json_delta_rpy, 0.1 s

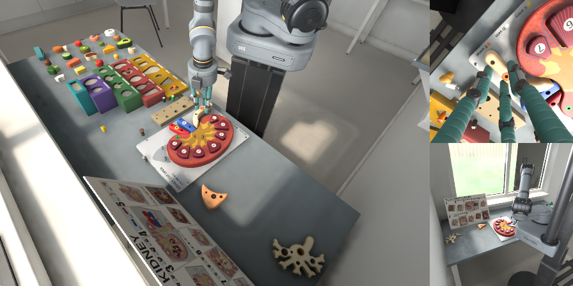R 279 -114 37, 0 0 -100, 36 93 0, 30. Base. Camera 850 178 653, -56 -22 -80, -43 90 4

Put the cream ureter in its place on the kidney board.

{"arm": {"position": {"x": 0.4, "y": 0.0, "z": -3.7}, "grip": 0.17}}
